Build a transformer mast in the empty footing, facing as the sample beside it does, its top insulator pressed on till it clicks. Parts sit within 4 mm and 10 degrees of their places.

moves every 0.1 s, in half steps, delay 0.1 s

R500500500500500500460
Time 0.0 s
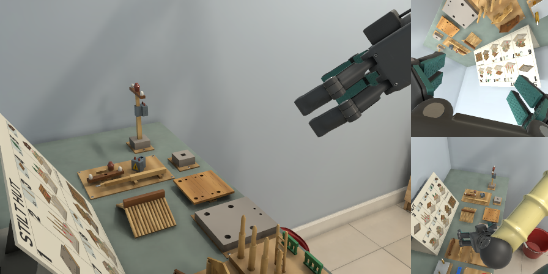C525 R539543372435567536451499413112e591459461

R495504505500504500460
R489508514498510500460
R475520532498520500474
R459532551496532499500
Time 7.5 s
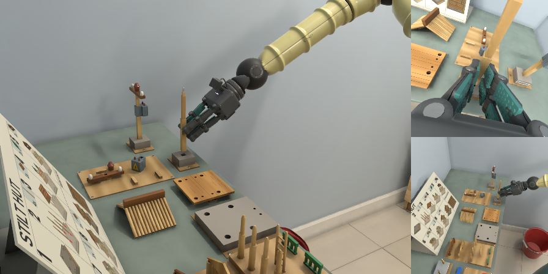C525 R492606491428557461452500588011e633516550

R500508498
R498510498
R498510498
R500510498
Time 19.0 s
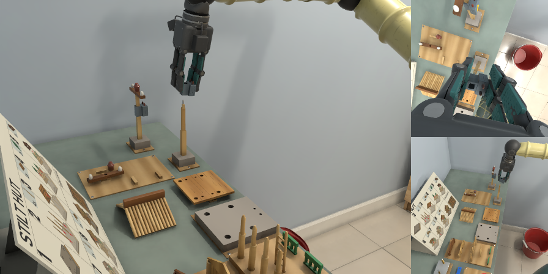C525 R490575492485599505587511549032e605519544

R500524500
R500526498
R498526498498498498500
R498526500497498495500
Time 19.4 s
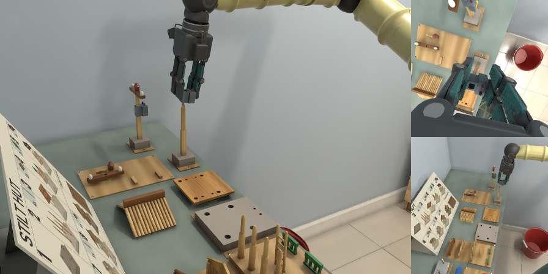C525 R489579492485599505587511549032e605521544

R496524501497500487500
R494520501495500483500
R492524498495500483500
R494534499497500485500
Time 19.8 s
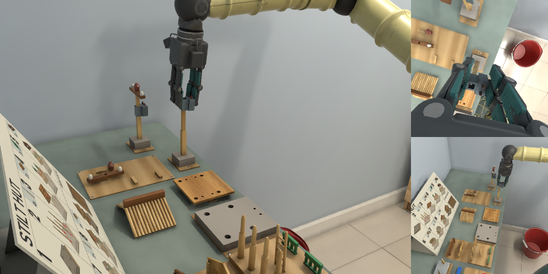C525 R488585493495600501587504549032e599523543

R498544502498500491500
R500548502499500496500
R502544500
R500534498e494522507
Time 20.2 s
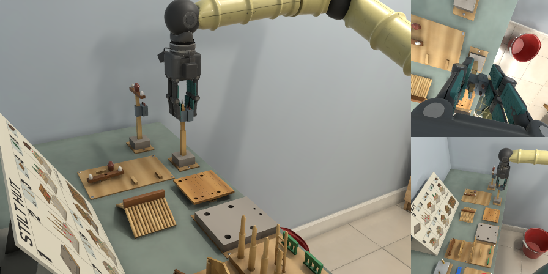C525 R488595493501600500587499549032e596526543

R498520498e497516505
R500512498
hold
hold
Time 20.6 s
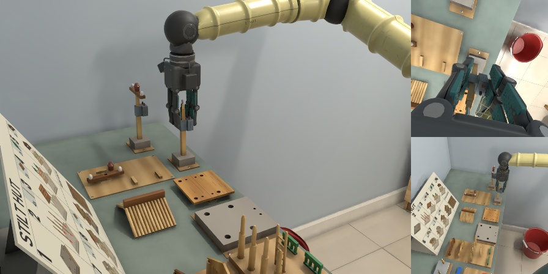C525 R488598493501600500587500549032e596528543

hold
R500500500500500500521
hold
hold
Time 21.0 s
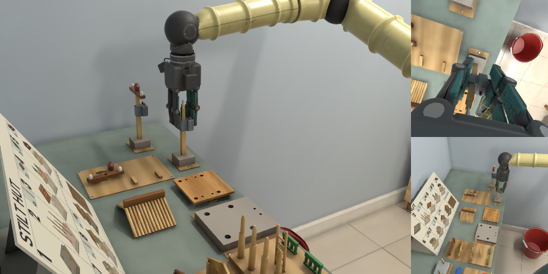C525 R488598493501600500587500549048e596528543

hold
hold
hold
R500492498
R500484498500502500500
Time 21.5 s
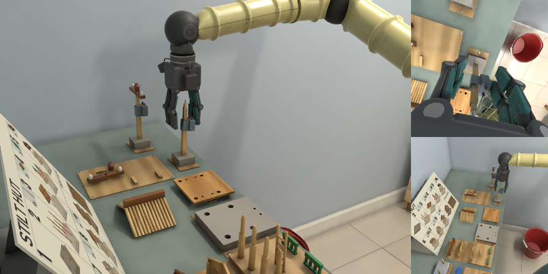C525 R488597493501600500587500549053e596528543

R500470498500506498500
R499460496499514496497
R498454491497528493500
R498456489498542489500
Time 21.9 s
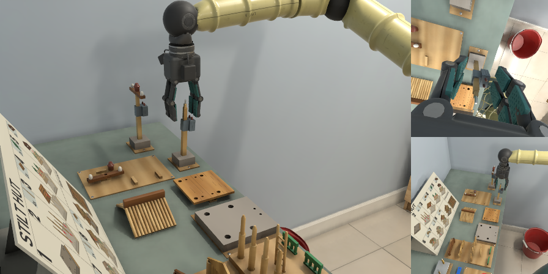C525 R488589492504600498594497535050e595524542

R497460487497556487500
R495466483497564485500
R493472484497566483500
R489472483497566485500
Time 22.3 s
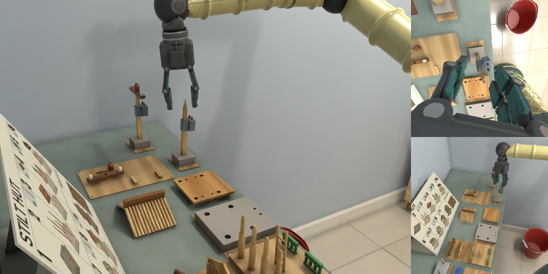C525 R486582489513599492598486489050e591519537

R487476483495566485500
R487480483495566485500
R483484484495566483500
R479488483497566483500
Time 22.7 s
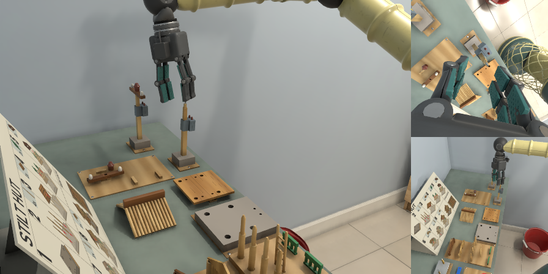C525 R483578486518596481579474444050e588515533

R479492483497566485500
R477492483497568485500
R477494483495566485500
R473498482495566485500
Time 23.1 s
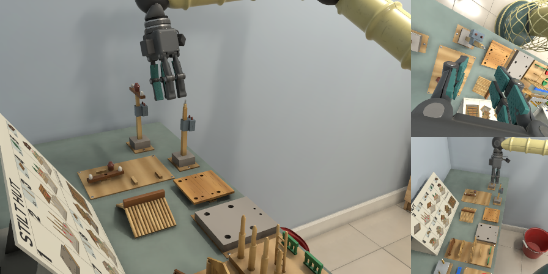C525 R479577482517594471545466417050e584513529

R471502484497566485500
R471504484497566485500
R471506482497568485500
R469510483497568485500
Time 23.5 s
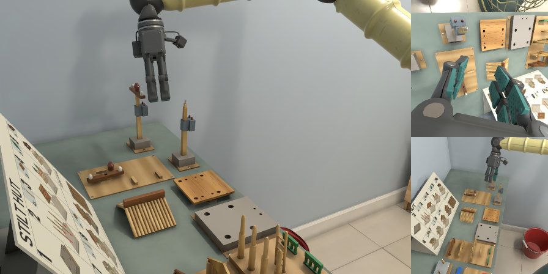C525 R472578479511591461495461408050e582512527

R469512483497566487500
R468514485495566487500e497510505
R466516485495566485500e496518507
R466522485495566485500e494522509
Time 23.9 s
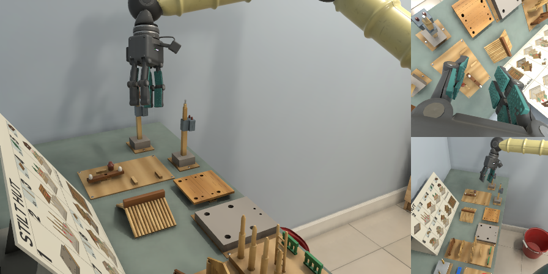C525 R464581475499589455443463427050e581513526

R465522482497568485500e495510503
R467522483497566487500e494508501
R467526483497566487500e492508498
R467530483497566485500e490496488
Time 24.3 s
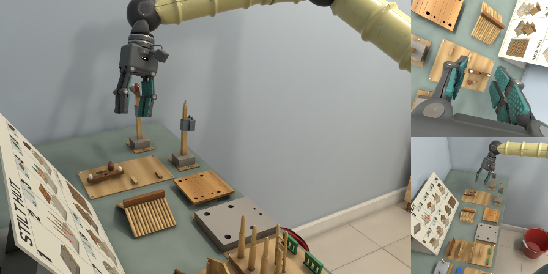C525 R458586472488589456414468459050e579515526

R465530482497568485500e486482479
R465530480497568485500e483492482
R467534483497566485500e480490477
R467538483497566485500
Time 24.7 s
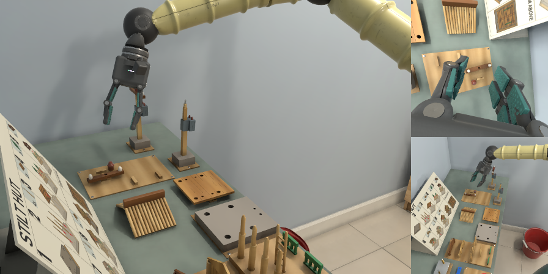C525 R449594469477590462403481513050e575513522

R467536481497568485500
R472538480497568485500e472482457
R471540482497566485500e469486455
R473544484497566485500e464478439
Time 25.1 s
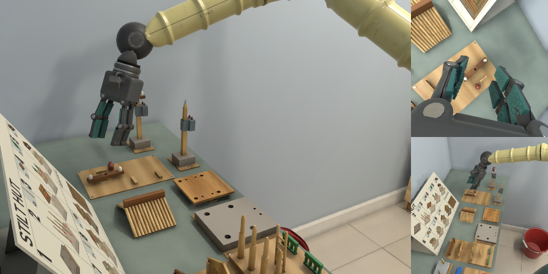C525 R443602465472592471416491554050e568508512

R475538483497560487500e463470431
R479530481498552489500e466476436
R486520489500536492500e475484452
R493516496499522496500
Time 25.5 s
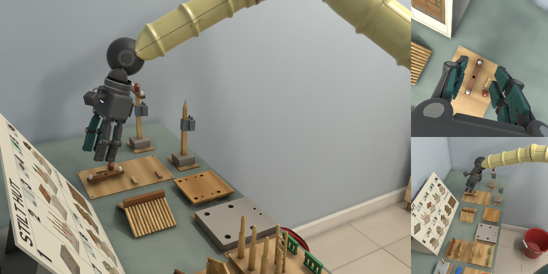C525 R438609462471594481443499582050e561504499

R496506499500510498500
R500500498
hold
R500502498500500500500
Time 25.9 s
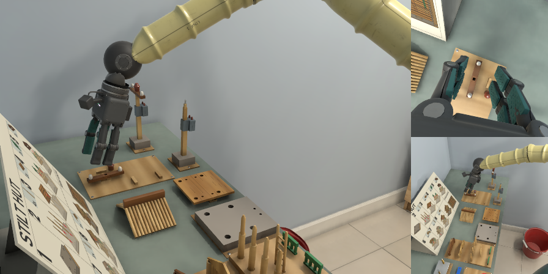C525 R438609462471594482445499584050e560503497

hold
hold
R500506498500500500480
R501514496
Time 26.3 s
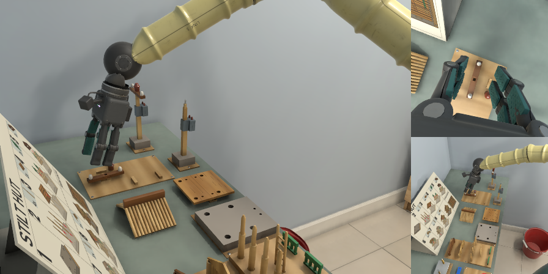C525 R438610462471594482445500584040e560503497

R499526496498502500500
R499534494
R501534496
R501528496
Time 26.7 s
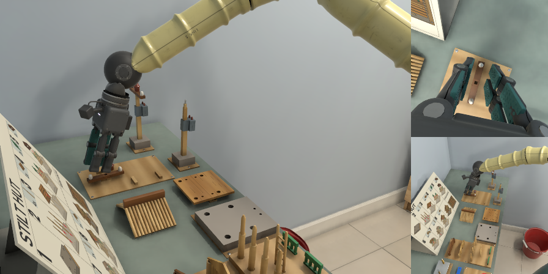C525 R438617461471594481446501584030e558506497

R500524498
R500522498
R500518500
R500510500
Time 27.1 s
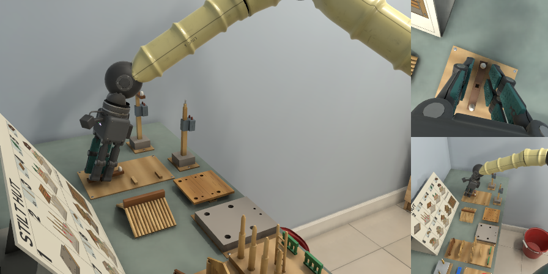C525 R438621461471594481446500584030e556508497

hold
hold
R500500500500500500470
hold
hold
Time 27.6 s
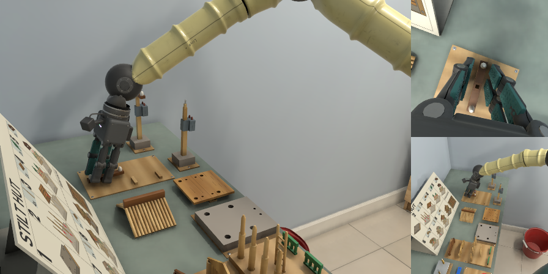C525 R438622461471594481446500584018e556509497

R500498498
hold
hold
hold
R500492500
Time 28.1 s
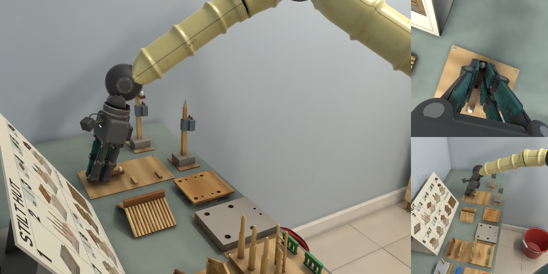C525 R438622461471594481446500584013e556509497

R502484500500498500500
R504472501500490500500
R507466504500480500500
R512466509500462500500
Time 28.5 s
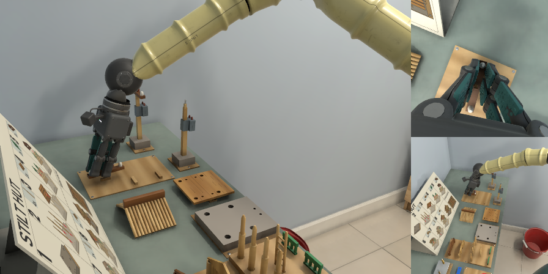C525 R439617461472594479440500580013e558508500

R518468510500446500500
R524470513500436500500
R526474514500430500500
R526474514500428500500
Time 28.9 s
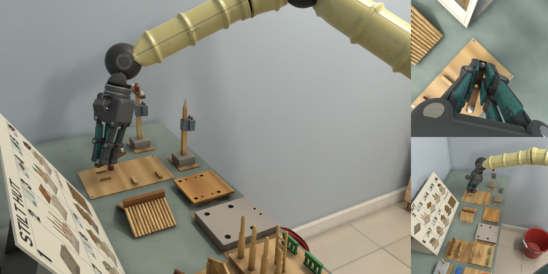C525 R444610464484594470411499546013e562516511

R526474512500428500500
R526472512500428500500
R528474514500426500500
R528474514500426500500
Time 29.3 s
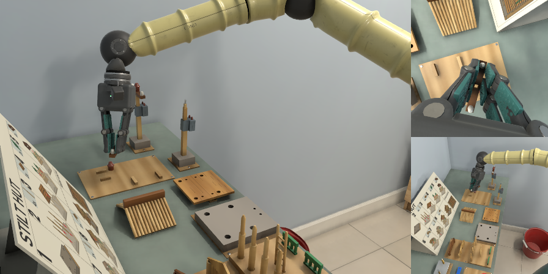C525 R450604467503594466401498487013e562523516

R526474514500428498500
R526470512502428498500
R526472512502428500500
R528472514502428500500
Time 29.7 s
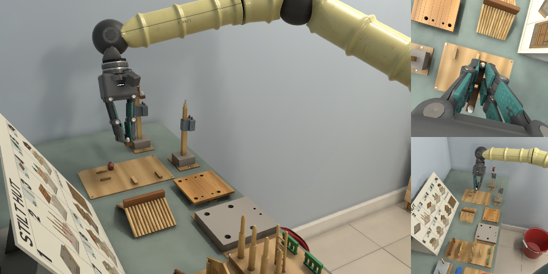C525 R455598470518594471417498444013e560525515

R528472514500426498500
R526472514502426498500
R526474514502428500500
R525472516502428500500
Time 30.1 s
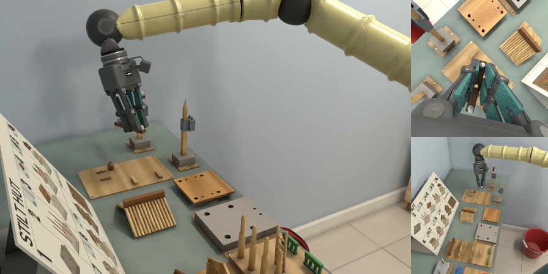C525 R461592473530594484459498409013e559524513

R525474516502428500500
R525476516502428500500
R525476516502428498500
R525474516502428500500
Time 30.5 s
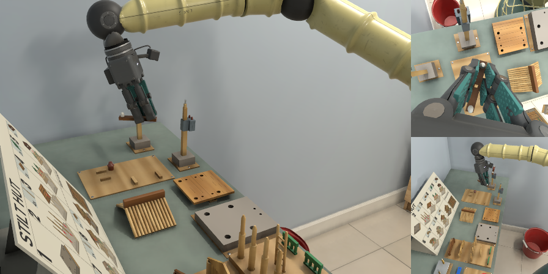C525 R467586477533594505517499402013e561521513

R525476516502428500500
R525478516502428500500
R523478517500428500500
R525478517500428500500
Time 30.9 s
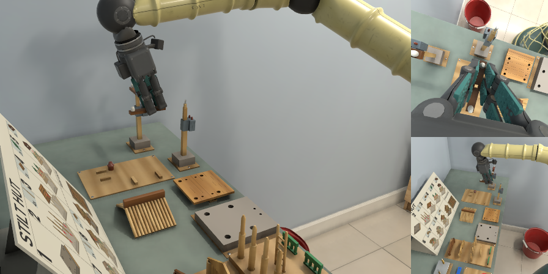C525 R472582481525595521566499425013e567517517

R525482517500428500500
R523482517502428500500
R523484517502428500500
R523486517500428500500
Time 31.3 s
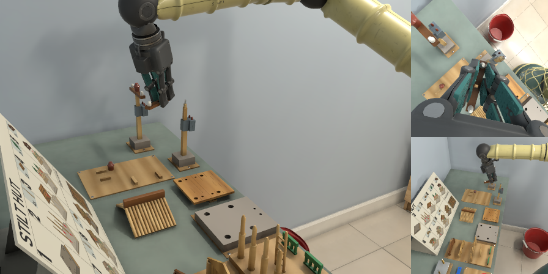C525 R477579485512594531593500463013e575515523

R523488517500430500500
R523490517500430500500
R521492517500430500500
R519492516500436500500
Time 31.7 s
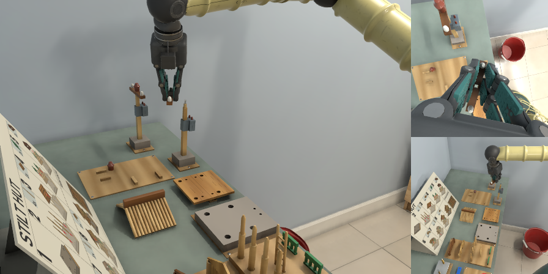C525 R482576488495594532599500515013e587516532

R518496514500446500500e545520538
R512498509500462500500e533518529
R507500504500478500500
R502498500500488500500
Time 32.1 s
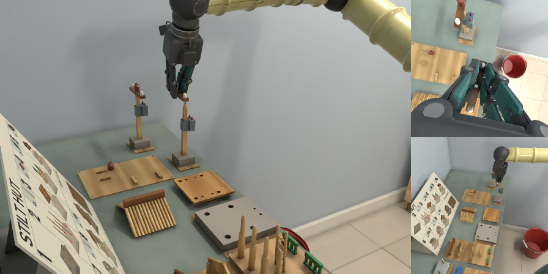C525 R484576491485594529590501544013e594519538

hold
hold
hold
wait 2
R504500501504498501500
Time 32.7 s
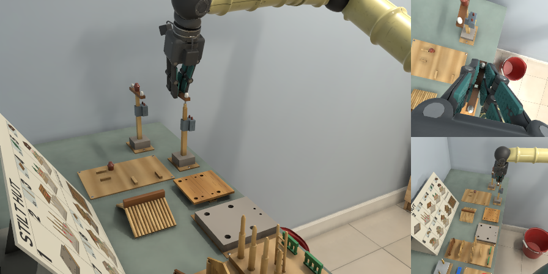C525 R484576491484594529589501546013e594519539

R508502502508498500500
R513504505512498500500
R513506505514498501500
R511510504513498499500
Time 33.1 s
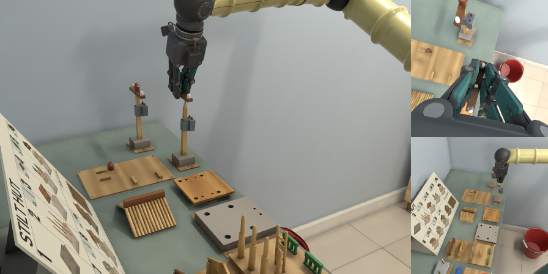C525 R486577492483592535588498547013e595518539

R506514501509500498500
R502514498506500499500
R501514496
R499514496498500502500
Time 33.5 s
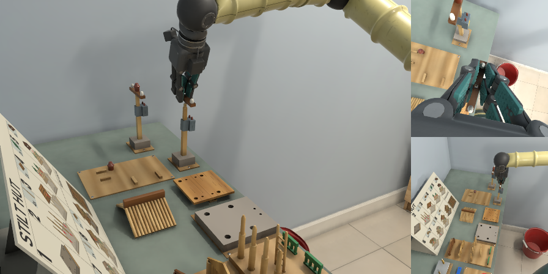C525 R488580492484590540588494547013e594518538

R498516498494500501500
R500516502489500504500
R501514504485500505500
R503510505485500505500
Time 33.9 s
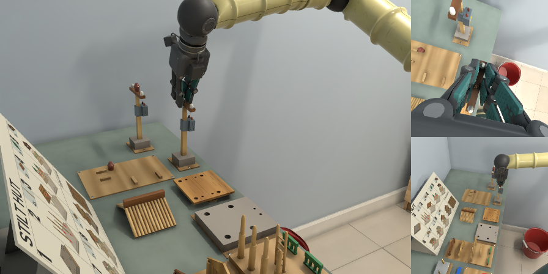C525 R488583492482592534588500547013e596521541

R502506502489498504500
hold
R498502500498500500500
R498502500
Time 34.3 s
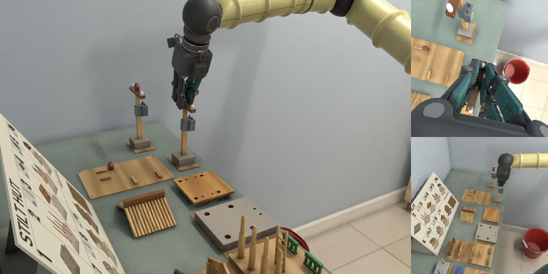C525 R488584492480594529588504548013e599523543

hold
R500502500502500500521
hold
hold
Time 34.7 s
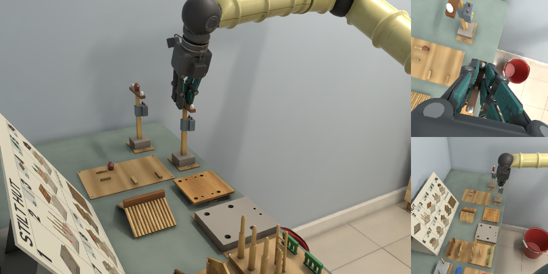C525 R488584493480594529588504548025e598523542

hold
hold
hold
R500492498
R500482498500498500500
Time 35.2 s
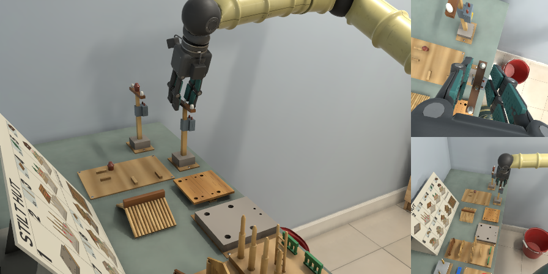C525 R488583493480594529588504548035e598523542

R494462499500492500500
R486448499500482500515
R469444493502468498500e493492492
R450454487502458498500
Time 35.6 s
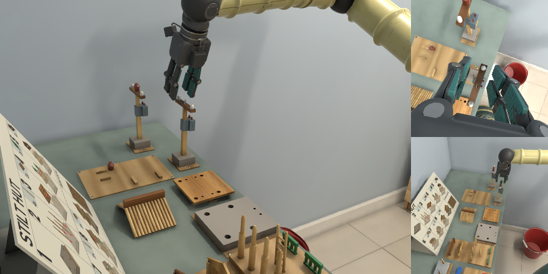C525 R483573492476594526578503563050e599520541

R426484481502452498500
R415516474502450498500
R414546470502454500500
R417566468502460500500
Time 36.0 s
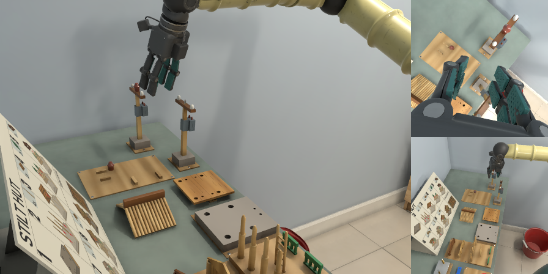C525 R465578487470594517552501585050e588523537

R421576469502464500500
R423582470502468500500
R428586471500470502500e443552480
R434588472500472502500e447554481
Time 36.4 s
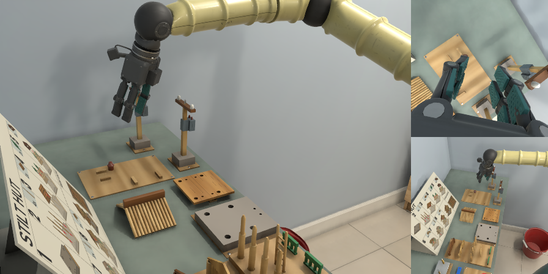C525 R451593481468594512533500594050e575531531

R442582476502478502500e452546478
R449572479502484502500e456540476
R464550484500490502500
R481530492500494502500
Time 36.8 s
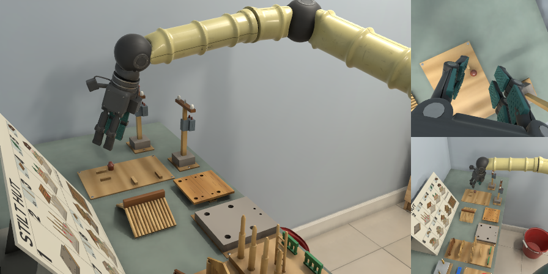C525 R439608477466594507520500598050e566540527

R493514496
hold
hold
hold
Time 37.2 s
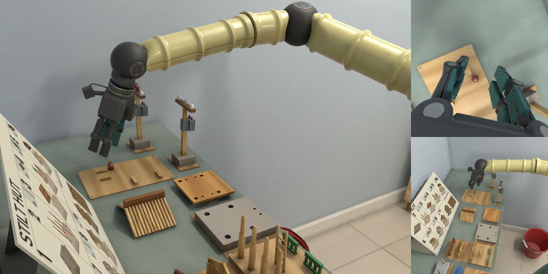C525 R439609477466594507520499598050e565541526

hold
R500508498500500500485
R500518498
R500530498498500500500
R502538498
